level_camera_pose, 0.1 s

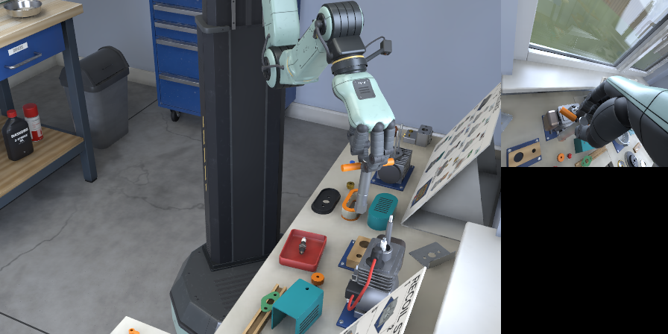R 226 587 961, 1 100 0, 31 -1 -95, 11, tips 19 39 148, 31 70 150, 8 69 149, -13 52 68. Camera 887, 0 53 85, 100 0 0
R556647490501600500531499405011t500500500i500500500m500500500r500500500

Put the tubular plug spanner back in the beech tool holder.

R557650496500600500506500400000t502518494i498490497m500493497r500499501
